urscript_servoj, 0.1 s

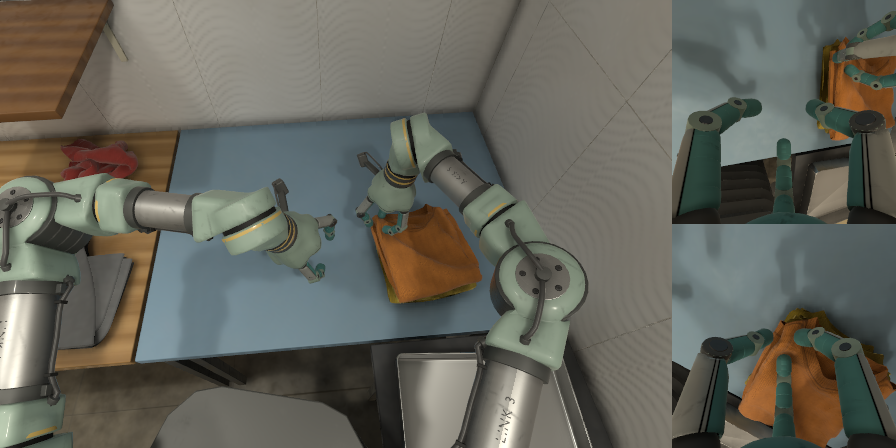R joints 104 22 -107 63 -97 100 -102, 612 -144 75, -5 13 -99, 32 -94 -14, 27, tips 0 -22 147, 18 11 147, -18 11 147. L joints 104 20 -87 110 -123 93 24, 492 -26 140, 33 -25 -91, 68 -60 41, 54, tips 0 35 146, 31 -18 147, -30 -18 147. Torso joints 204. Base. Camera 199 -110 729, 51 8 -86, 14 -99 0
servoj([1.8124, 0.3778, -1.8652, 1.0942, -1.6868, 1.7461, -1.7749]) # right
rq_move(207) # right
set_thumb([0.000, -0.022, 0.147]) # right
set_index([0.018, 0.011, 0.147]) # right
set_middle([-0.018, 0.011, 0.147]) # right
servoj([1.8201, 0.3418, -1.5239, 1.9187, -2.1502, 1.6295, 0.4124]) # left
rq_move(158) # left
set_thumb([0.000, 0.035, 0.146]) # left
set_index([0.031, -0.018, 0.147]) # left
set_middle([-0.030, -0.018, 0.147]) # left
set_torso([0.204])
set_base([0.000, 0.000, 0.0000])

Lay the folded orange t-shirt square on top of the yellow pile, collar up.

servoj([1.8152, 0.3682, -1.8593, 1.1108, -1.6874, 1.7425, -1.7471]) # right
rq_move(200) # right
set_thumb([0.000, -0.024, 0.147]) # right
set_index([0.020, 0.012, 0.147]) # right
set_middle([-0.020, 0.012, 0.147]) # right
